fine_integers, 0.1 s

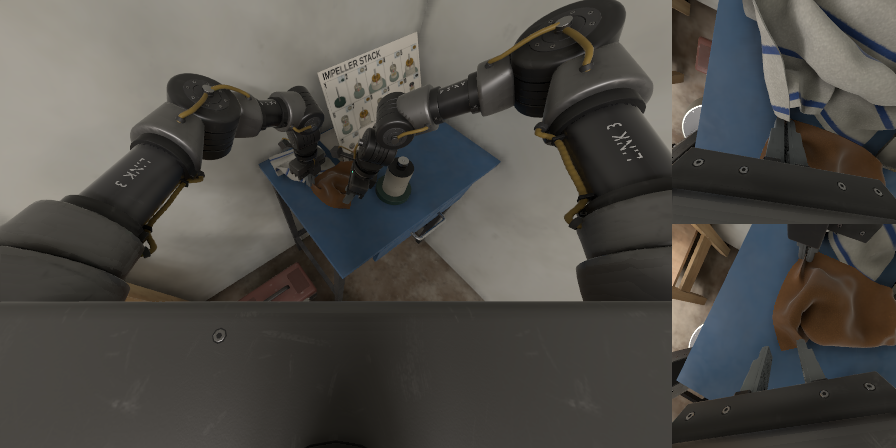R 526 -38 868, 6 28 -96, 98 -19 0, 35. L 618 89 814, 0 0 -100, 72 -69 0, 3. Base. Head 0 62. Camera 114 0 1444, 47 0 -88, 0 -100 0
52569,-3802,86847,-22658,-18729,-3349,3549,61816,8876,81357,-28856,-12336,-1,253,0,0,0,-9,10807

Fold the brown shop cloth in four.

53292,-3515,85026,-22272,-19077,-3416,3549,61756,8960,81037,-28831,-12324,45,347,4,0,-4,-4,10804
